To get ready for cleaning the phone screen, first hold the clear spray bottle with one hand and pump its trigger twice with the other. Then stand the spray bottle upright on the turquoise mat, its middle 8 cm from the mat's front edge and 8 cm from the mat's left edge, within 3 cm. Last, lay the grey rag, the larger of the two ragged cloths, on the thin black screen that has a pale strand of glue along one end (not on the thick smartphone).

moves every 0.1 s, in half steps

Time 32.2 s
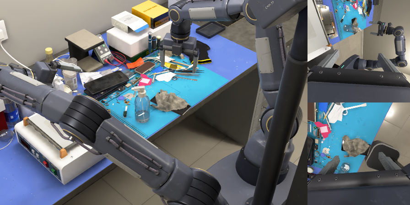C540 R520728581500600500595500470110e576641534 L437695509572550548542413528110e459661436

hold
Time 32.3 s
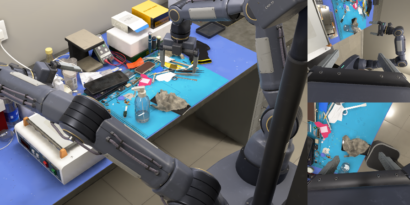C540 R520728581500600500595500470110e576641534 L437695509572550548542413528110e459661436

done
